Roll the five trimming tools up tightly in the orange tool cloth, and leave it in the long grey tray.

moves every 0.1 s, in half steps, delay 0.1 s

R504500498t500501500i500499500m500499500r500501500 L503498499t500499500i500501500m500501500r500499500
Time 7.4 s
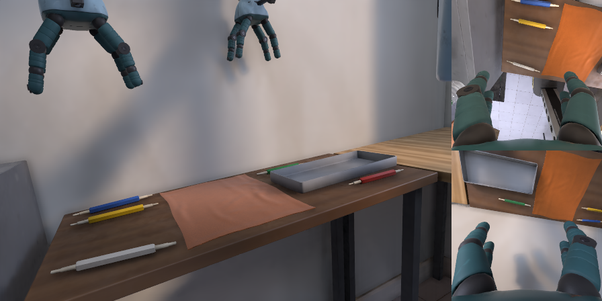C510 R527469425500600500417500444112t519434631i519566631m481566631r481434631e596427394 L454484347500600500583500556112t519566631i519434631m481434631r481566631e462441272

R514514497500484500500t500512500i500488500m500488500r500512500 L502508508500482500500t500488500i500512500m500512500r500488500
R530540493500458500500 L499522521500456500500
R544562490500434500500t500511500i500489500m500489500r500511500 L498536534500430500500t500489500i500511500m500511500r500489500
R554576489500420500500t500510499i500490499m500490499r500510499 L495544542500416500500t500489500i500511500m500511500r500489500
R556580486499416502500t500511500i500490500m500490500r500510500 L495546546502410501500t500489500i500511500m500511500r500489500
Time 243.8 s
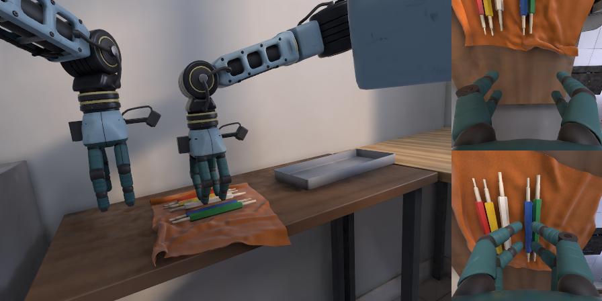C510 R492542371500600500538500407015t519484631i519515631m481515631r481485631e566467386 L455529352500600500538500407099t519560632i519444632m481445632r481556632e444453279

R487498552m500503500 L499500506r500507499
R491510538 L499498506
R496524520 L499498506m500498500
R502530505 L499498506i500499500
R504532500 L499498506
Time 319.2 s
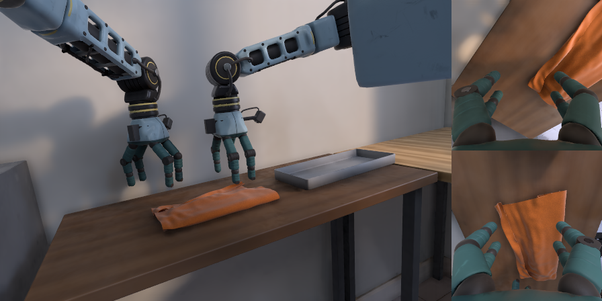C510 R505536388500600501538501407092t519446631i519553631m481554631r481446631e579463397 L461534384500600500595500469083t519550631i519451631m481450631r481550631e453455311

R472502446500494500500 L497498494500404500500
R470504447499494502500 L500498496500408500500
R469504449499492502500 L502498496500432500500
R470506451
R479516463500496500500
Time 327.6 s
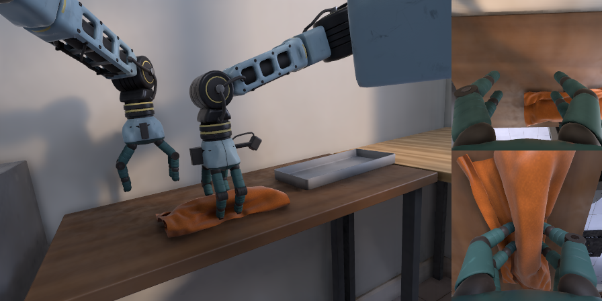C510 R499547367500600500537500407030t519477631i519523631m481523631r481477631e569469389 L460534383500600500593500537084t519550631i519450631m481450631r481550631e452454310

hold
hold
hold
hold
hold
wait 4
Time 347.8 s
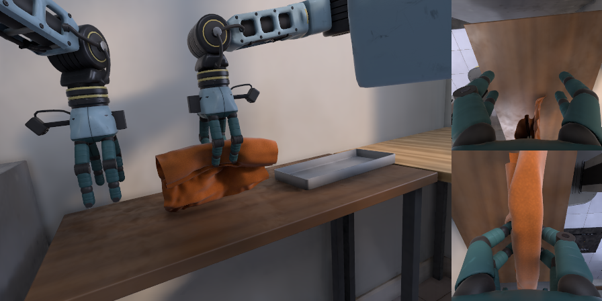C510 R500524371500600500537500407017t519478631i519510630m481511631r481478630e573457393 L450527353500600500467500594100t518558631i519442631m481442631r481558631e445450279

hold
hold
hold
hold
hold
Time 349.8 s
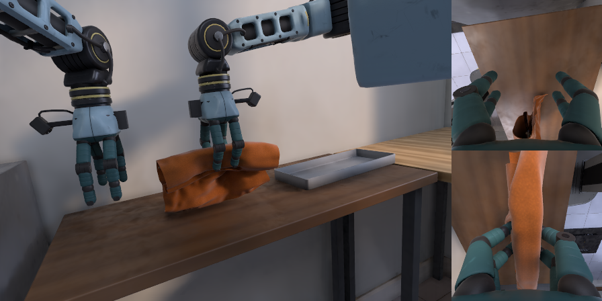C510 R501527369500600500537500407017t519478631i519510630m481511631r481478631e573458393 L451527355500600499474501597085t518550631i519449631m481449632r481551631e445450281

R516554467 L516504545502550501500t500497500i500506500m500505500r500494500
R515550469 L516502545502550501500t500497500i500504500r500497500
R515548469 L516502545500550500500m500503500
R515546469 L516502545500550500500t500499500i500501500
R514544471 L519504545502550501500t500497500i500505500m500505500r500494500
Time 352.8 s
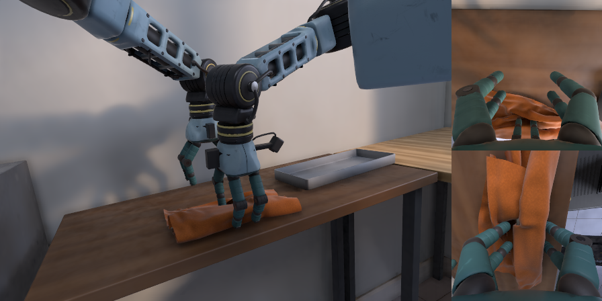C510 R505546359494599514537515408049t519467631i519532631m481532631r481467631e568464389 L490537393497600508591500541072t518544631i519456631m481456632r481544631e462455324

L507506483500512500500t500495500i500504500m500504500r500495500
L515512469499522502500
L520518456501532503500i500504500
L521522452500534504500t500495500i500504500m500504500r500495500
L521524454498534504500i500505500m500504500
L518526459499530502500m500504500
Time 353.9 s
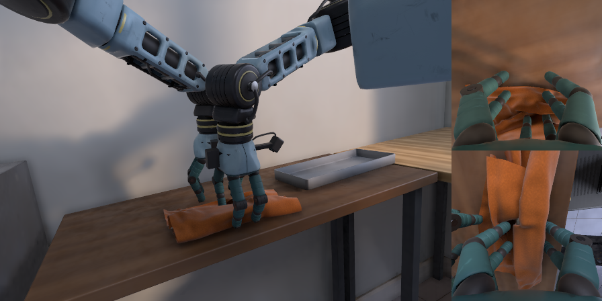C510 R505546358494599514537515408049t519467631i519532631m481532631r481467631e568464389 L495545383497600509599502514055t518536631i519464631m481464632r481535631e459457321

L503512499
L500504504
L496504511500498500500r500501500
L492502519
L492502523500496500500
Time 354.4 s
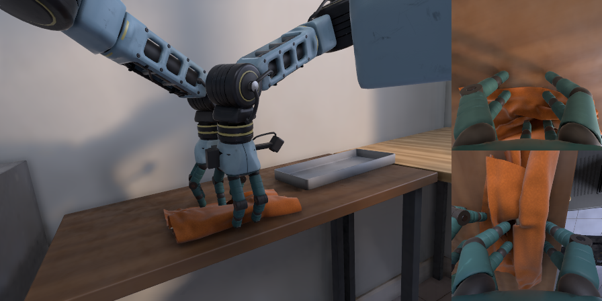C510 R505546358494599514537515408049t519467631i519532631m481532631r481467631e568464389 L495548383497600508599502514056t518536631i519464631m481464632r481535631e460458321

L492502523
L492502523501496503500m500500499
L492502523501496503500
L493502521r500500501
L492502523502496501500
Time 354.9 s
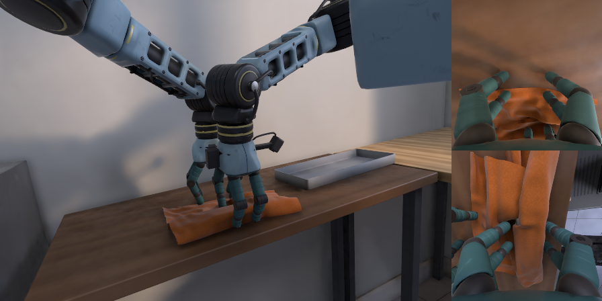C510 R505546358494599514537515408049t519467631i519532631m481532631r481467631e568464389 L493548387497600508599501516056t518536631i519464631m481464631r481536631e461460323

L492502523502496501500
L492502523502496501500
L493502521
L496502516
hold
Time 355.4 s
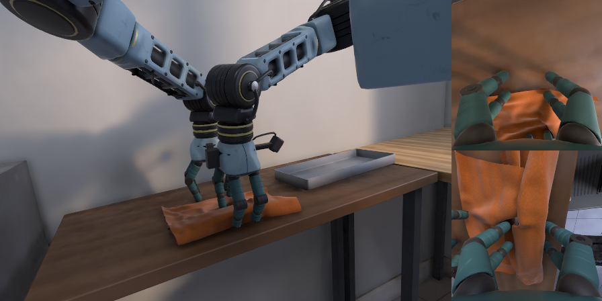C510 R505546358494599514537515408049t519467631i519532631m481532631r481467631e568464389 L492548392498600508598501518056t518536631i519464631m481464631r481537631e463461325

L498502504501498503500
hold
L500502500r500499501
hold
Lt500494500i500506500m500506500r500494500
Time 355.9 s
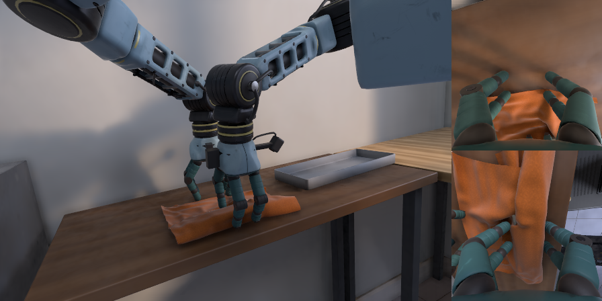C510 R505546358494599514537515408049t519467631i519532631m481532631r481467631e568464389 L491548393497600508598501519056t518536631i519464631m481464631r481537631e463461325

L503496499502498501500t500488500i500512500m500512500r500488500
L503488499502496501500t500488500i500512500
L504480497504494502500t500488500i500513500m500512501r500488500
L506476497504492502500t500490500i500511500m500511501r500487500
L513480493504492502500t500495500i500506500m500505500r500494500e502480501
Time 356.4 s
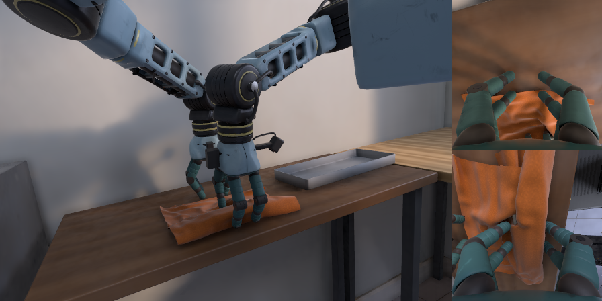C510 R505546359494599514537515408049t519467631i519532631m481532631r481467631e568464389 L491547393497600509598501520031t518523631i519476631m481475631r481527632e463460325

L517488493504492502500t500496500i500505500m500505500r500494500e502486501
L523494492503492499500i500504499m500504499r500496499e504492505
L524498493503492499500t500494498i500510497m500510497r500491497
L525500491503492499500t500499500i500501500m500501500r500498500
L525500491503490499500
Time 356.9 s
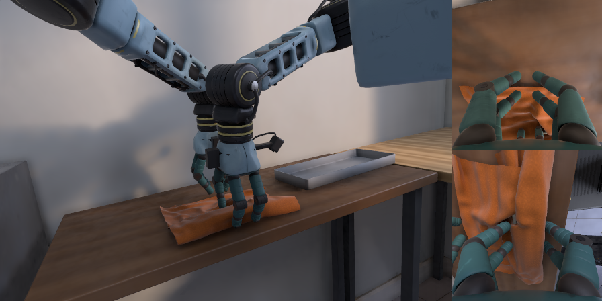C510 R505546359494599514537515408049t519467631i519532631m481532631r481467631e568464389 L494544392496599511597501526014t518515631i519485631m481485631r481516631e463457325

L525498488502490501500t500502501m500497501r500502501
L525498488502490501500
L524498490502492501500
L524500490503492499500
L520508493
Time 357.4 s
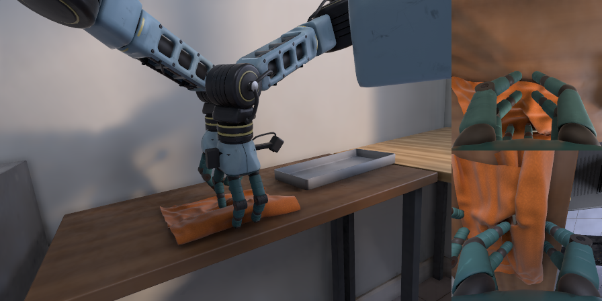C510 R505546358494599514537515408049t519467631i519532631m481532631r481467631e568464389 L499544390495599512595501532015t518516631i519485631m481484631r481516631e464457326

L512516495
L506524497
L504526497
hold
L501510498
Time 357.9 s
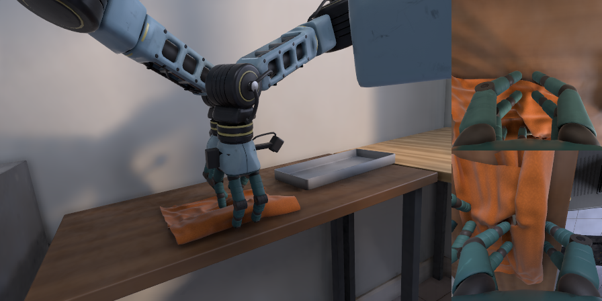C510 R505546359494599514537515408049t519467631i519532631m481532631r481467631e568464389 L501547390495599513594500534015t518516631i519485631m481484631r481516631e464458327

L499508502
L498508508
L495508513
L493508517m500499501r500501501
L492508519
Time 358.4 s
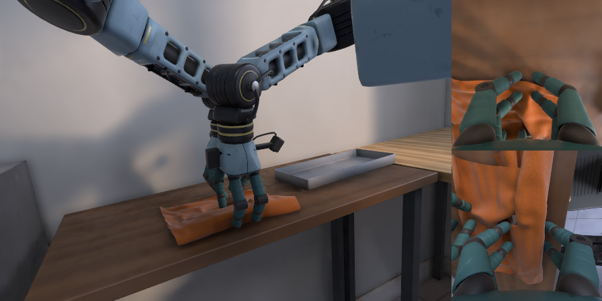C510 R505546358494599514537516408049t519467631i519532631m481532631r481467631e568464389 L501548390495599513594500534015t518516631i519485631m481485630r481515630e465459327

L492506519r500502502
L492506519m500497502r500503502
L493506517
Rt500501500 L493508517m500496502r500504502
L493508517r500505502
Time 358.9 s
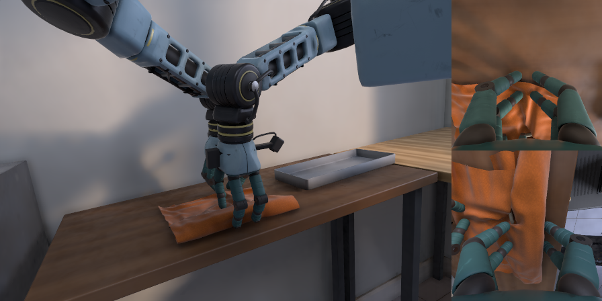C510 R505546358494599514537515408049t519467631i519532631m481532631r481467631e568464389 L499548394495599512594500534015t518516631i519485631m481486630r481514630e466460328

hold
Lm500495502r500505502
Lr500505502
Lm500495502r500506502
hold
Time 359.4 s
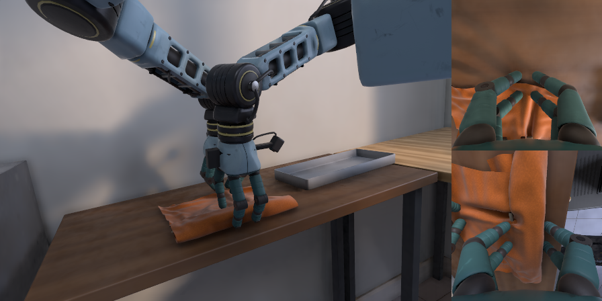C510 R505546358494599514537516408049t519467631i519532631m481532631r481467631e568464389 L499548395496599512594500534015t518516631i519485631m481485631r481514631e467461329

Lm500494502
Lr500507502
L499508506
L497508510m500493502
Rt499501500 L496508511
L495508513r500507502
Rt499501501 L495508513
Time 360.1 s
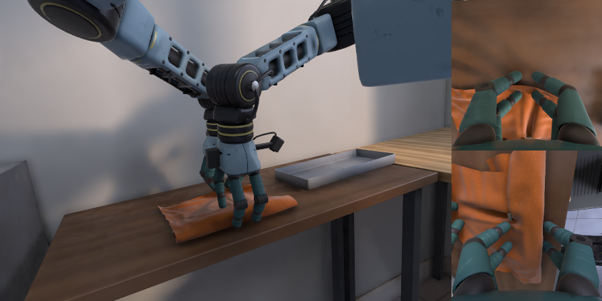C510 R505546358494599514537516408049t519467631i519532631m481532631r481467631e568464389 L498548396496599512594500534015t518516631i519485631m481484631r481516631e467461329

L494508515
L494508515m500495502r500505502
L495508513
Lm500496502r500504502
Rt501501499 L496508507
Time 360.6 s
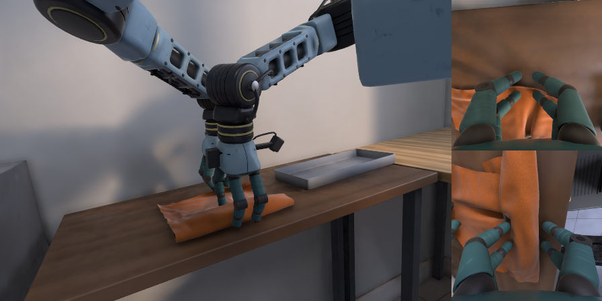C510 R505546358494599515537516408049t518467632i519532631m481532631r481467631e568464389 L497548399496599512594500534015t518516631i519485631m481482631r481518631e468462330

Lr500503502
Lm500497501
Lr500502502
Rr500501500 Lm500498501
L500506500r500502501
Rr500502501 L500492496m500499501r500502501
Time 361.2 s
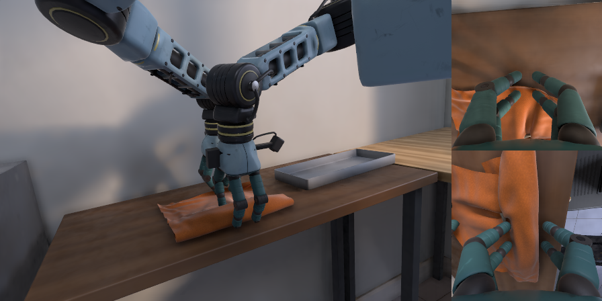C510 R505546358494599514537516408048t519468631i519532631m481532631r481467631e568464389 L497547400496599512594500534015t518516631i519485631m481482632r481517632e469462330

Rt500499500 L498472492501498503500t500506500i500494500m500494500r500507501
L485452482497492501500t500512500i500487500m500485500r500516500
L468438471493486496500m500489499r500512499
L447438460488476493500t500507500m500494499r500506499
Rt500495500i500506500m500506500r500495500 L427442453484468491500m500500499r500500499
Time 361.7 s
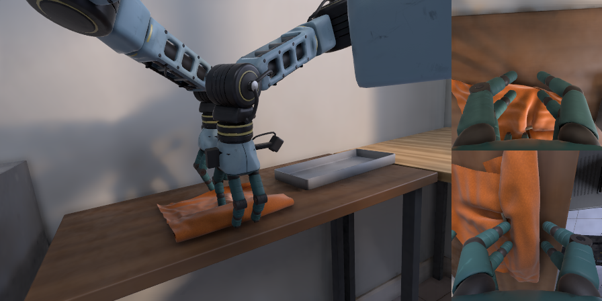C510 R505546359494599514537515408049t519467631i519532631m481532631r481467632e568464389 L496543398495599512593500536030t518523631i519477631m481474632r481526633e466458328

R503498499504500500500r500494500 L418450446484458491500r500498499
R503496499508500502500r500494499 L415458440486448492500e456474444
R504494500511500504500t500498500r500496499 L419470431489436494500
R504490500r500499499 L422480425493426496500
R505476507498500499500 L429490422495422497500
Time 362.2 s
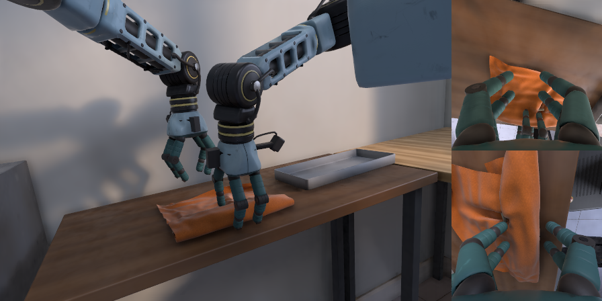C510 R505546359493598517537519409059t519463631i519538631m481538631r481462631e568463389 L480533387499600502579499561040t518528631i519472631m481472631r481528631e457453317

R506458515483502493500t500506500i500494500m500494500r500506500 L431496421496420498500
R508446523473512492500t500512500i500488500m500488500r500512500 L435498423498418499500
R510444528468526492500t500512500i500488500m500488500r500512500 L435500423498418499500
R511456529473546495500t500512500i500488500m500488500r500512500 L437500424498418499500
R510470531481562497500t500502500i500497500m500497500r500503500 L435498423498418499500
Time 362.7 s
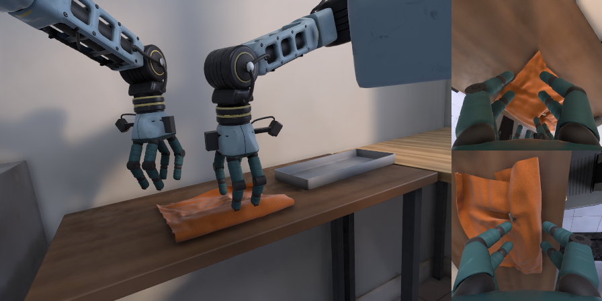C510 R506540361496599511534511407045t519470631i519531631m481531631r481468631e572461393 L468532373500600501542499591040t518528631i519472631m481472631r481528631e449451301

R510484531489574499500t500506499i500491498m500491498r500508499 L435498423498418499500e481496421
R512492532494578499500t500501500i500498500m500498500r500501500 L439498428497424501500
R511496529498580499500t500506498i500492498m500492498r500507498e513494509 L456500446497444501500
R511498529500580500500t500501501i500500501m500500501r500502501
R512500527500582500500t500503499i500496499m500495499r500505499
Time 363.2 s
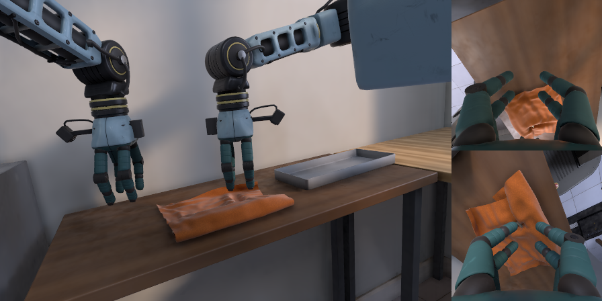C510 R508535367500600500492500400027t519478631i519521630m481521630r481477630e577461396 L455532359500600501489499599040t518528631i519472631m481472631r481528631e445451286

R511502529500582500500t500498501i500502501m500502501r500498501
R513502530500582500500r500499501
R512502527500578500500t500498501
R510500524502570501500
R509500521502558501500
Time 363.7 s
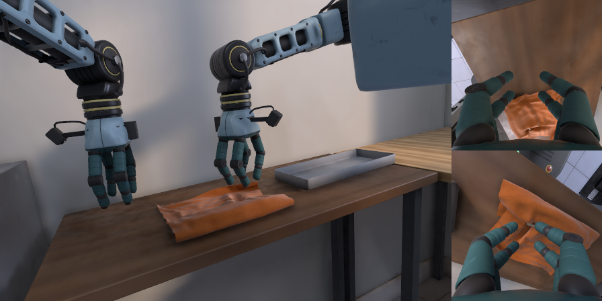C510 R510535373500600500436500423026t519479631i519520631m481520631r481479631e580460398 L453532356500600500479500598040t518528631i519472631m481472631r481528631e445451285

R508500511500548500500e496468498 L503498499e500500504
R508500511500540500500e478414481
R506500510500528500500e474410477
R504498509e481434480
hold
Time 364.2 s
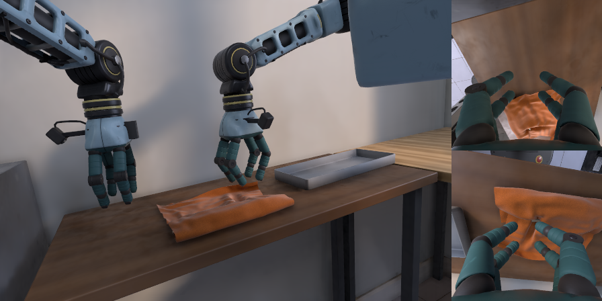C510 R511535376500600500415500448026t519479631i519521631m481521631r481479631e579451397 L453532356500600500480500598040t518528631i519472631m481472631r481528631e445451285

hold
hold
hold
R501518507494494515500t500497500i500503500m500503500r500497500
R499534513487490527500
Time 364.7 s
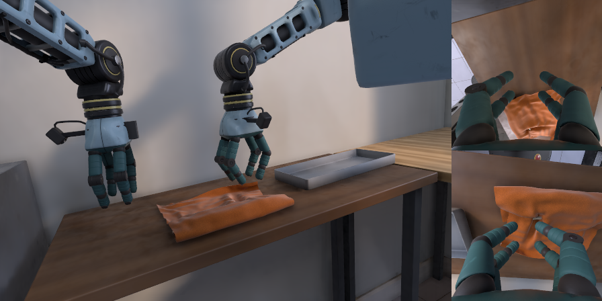C510 R511535377500600500413500450026t519479631i519521631m481521631r481479631e578448395 L453532356500600500480500598040t518528631i519472631m481472631r481528631e445451285

R501548519484488534500
R502552517484488533500
R503548511489492524500
R502542505
R502528501499498506500
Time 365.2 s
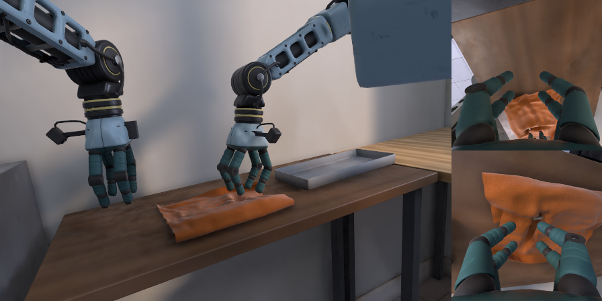C510 R510543379483598491418481446032t519476631i519524631m481524631r481476631e586454401 L453532356500600500480500598040t518528631i519472631m481472631r481528631e445451285

Rt500498500i500502500m500502500r500498500
R501504498
R499502497503500499500t500496500i500504500m500504500r500496500
R497502496502500496500t500495500
R497500496503500495500t500493500i500504500m500504500r500496500
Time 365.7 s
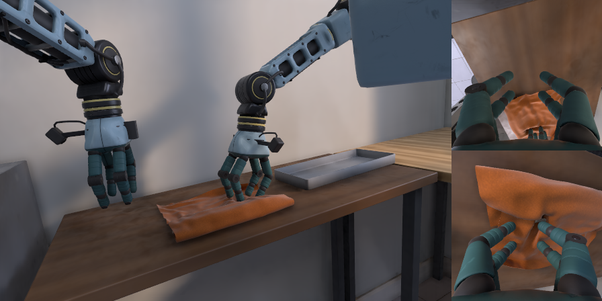C510 R510547379481598490419479445034t519475631i519525631m481525631r481475631e586456401 L453532356500600500480500598040t518528631i519472631m481472631r481528631e445451285

R496500495503500495500t500493500i500503500m500503500
R496500495t500491501i500504500m500504500r500496500
R497500496504500497500t500492501i500504500
R498500495504500497500t500491501i500506500m500504500r500496500
R498502495504500497500i500506500
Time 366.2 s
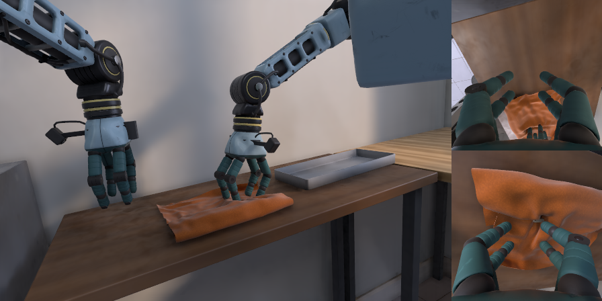C510 R509547379484598492419482445045t519468631i519530631m481531631r481469631e583456400 L453532356500600500480500598040t518528631i519472631m481472631r481528631e445451285

R497502494t499493500i500506500m500503500
R497502496501500498500i500507500
Rm500501500
Rt500496500i500508501
Ri500508501
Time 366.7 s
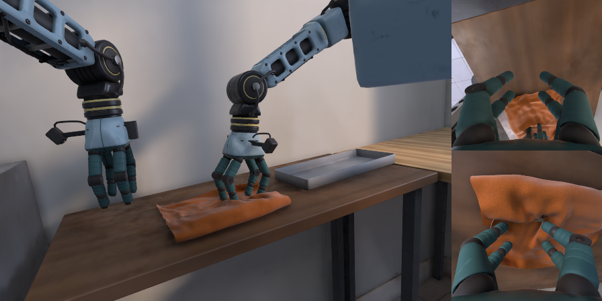C510 R508547378486599493418484444051t518464631i519531630m481534631r481467631e581456399 L453532356500600500480500598040t518528631i519472631m481472631r481528631e445451285

Ri500509501
Rt500498501
hold
Rt500499501i500509501
hold
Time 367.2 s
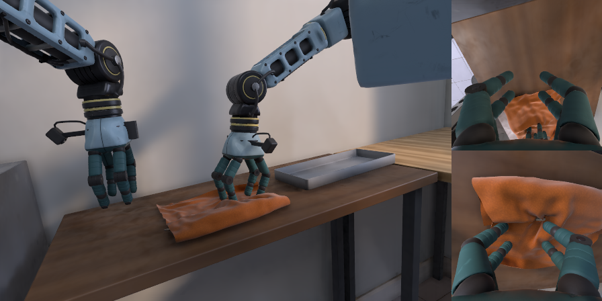C510 R508547378486599493418484444053t518464631i519533631m481534631r481467631e581456399 L453532356500600500480500598040t518528631i519472631m481472631r481528631e445451285

Rt501498500
Rt501498500
Ri500507500
hold
hold
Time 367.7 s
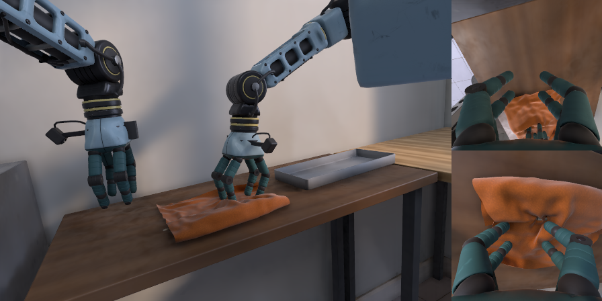C510 R508547378486599493418484444052t519466631i519535631m481534631r481467631e581456399 L453532356500600500480500598040t518528631i519472631m481472631r481528631e445451285

hold
Ri500506500
Rt499497500
hold
Ri500505500
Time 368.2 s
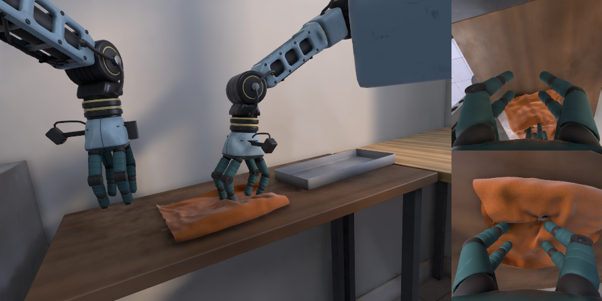C510 R508547378486599493418484444053t519466631i519535631m481534631r481467631e581456399 L453532356500600500480500598040t518528631i519472631m481472631r481528631e445451285

hold
hold
hold
R500502496503498499500t500494500i500508500m500503500r500497500
R498502495503496499500t500492500i500510500m500505500r500495500
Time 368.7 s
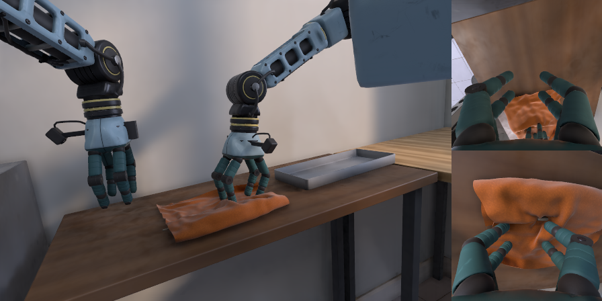C510 R508547378486599493418484444053t518466631i519535631m481534631r481467631e581456399 L453532356500600500480500598040t518528631i519472631m481472631r481528631e445451285

R497502494504496497500t500491500
R497502494t500491500i500512499m500504500r500495500
R497502494t500491500i500511499m500503500
R498502495501500498500t500491500i500511499m500504500r500496500
R497502496
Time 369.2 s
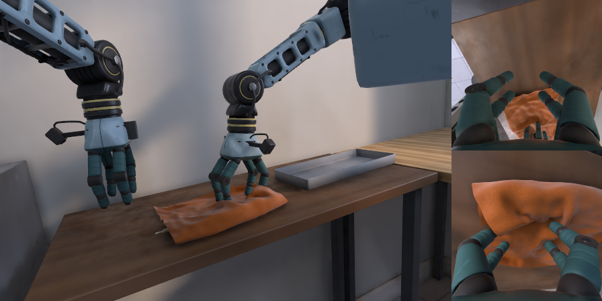C510 R507547377487599495419486443070t518458631i519544631m481539631r481461631e580456398 L453532356500600500480500598040t518528631i519472631m481472631r481528631e445451285

R497502496501500498500t501493500i500507500m500504500r500496500
hold
R499502497i500503500
R499502497500502500500t500498500i500501500m500498500r500501500
Rt500506501i500490501m500490500r500509500
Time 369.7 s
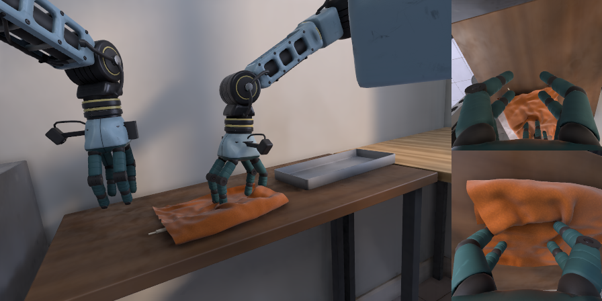C510 R506547377489599495419488443080t519453631i519549631m481543631r481457631e578456397 L453532356500600500480500598040t518528631i519472631m481472631r481528631e445451285

Rt499513500i500480500m500481498r500518498
Rt500518499i500473498m500476496r500524496
Rt500515499i500481498m500483497r500517497
Rt500512498i500488498m500489498r500511498
Rt500508499m500495500r500505500
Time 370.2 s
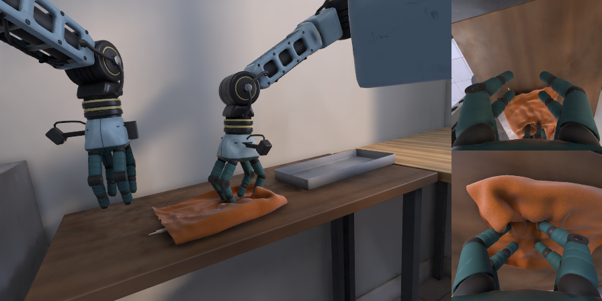C510 R506547377489599495419488443039t519470630i519525630m481520628r481479629e578457396 L453532356500600500480500598040t518528631i519472631m481472631r481528631e445451285

Rt500505500i500498500m500498501r500502501
Ri500500501m500500502
Ri500501501r500499501
R504498500m500501501r500499501
R511494506495506509500t500497501i500505501m500506501r500494501
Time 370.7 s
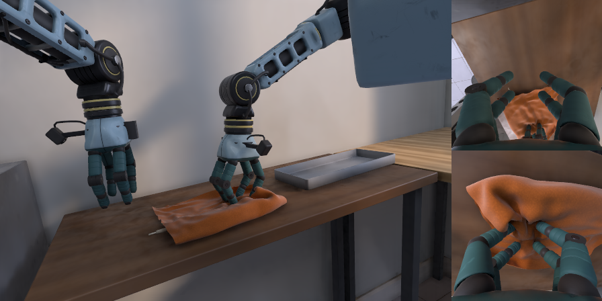C510 R506547377488599495419488443031t519476630i519523630m481518630r481482629e578457397 L453532356500600500480500598040t518528631i519472631m481472631r481528631e445451285

R516490509491512516500t500489501i500512501m500515502r500485502
R516490509490512518500t500484501i500516501m500521501r500480501
Ri500514500m500518500r500483500
R505496503497504505500r500489500
hold
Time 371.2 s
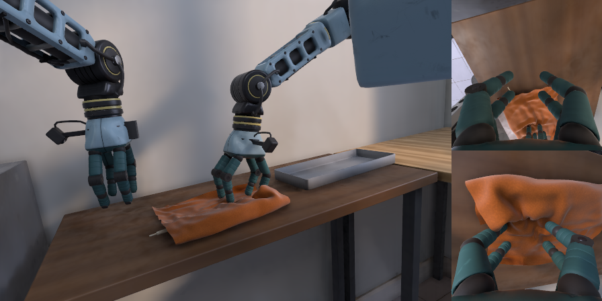C510 R508546378480598492417479449060t519461631i519538631m481537631r481463631e583456400 L453532356500600500480500598040t518528631i519472631m481472631r481528631e445451285

R503500499t500498500m500502500
hold
hold
R504496497501496498500
R507478492509480484500
R509460484518458471500t500499499
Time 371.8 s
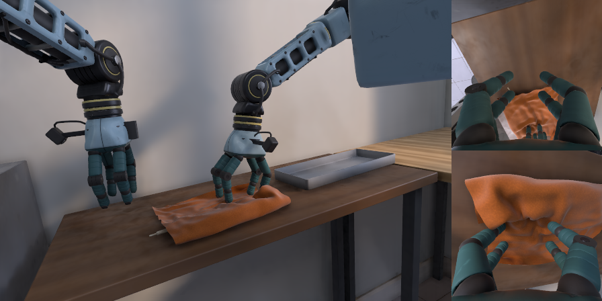C510 R508546378481598492417479448065t519459631i519540631m481541631r481460631e584456400 L453532356500600500480500598040t518528631i519472631m481472631r481528631e445451285

R512452477522436469500
R514456474519420474500
R516464475513410484500
R515472476508404490500t500501501
R514478478503402495500
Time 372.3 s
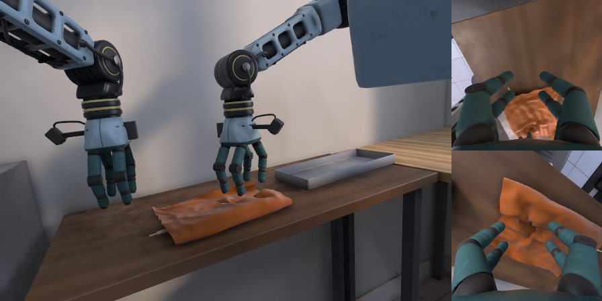C510 R510538374498600500447499415066t519459630i519540631m481541631r481459631e578451396 L453532356500600500480500598040t518528631i519472631m481472631r481528631e445451285

R514480478501402498500
R514482478501404498500
R514482478500408500500
R511486483500432500500
hold
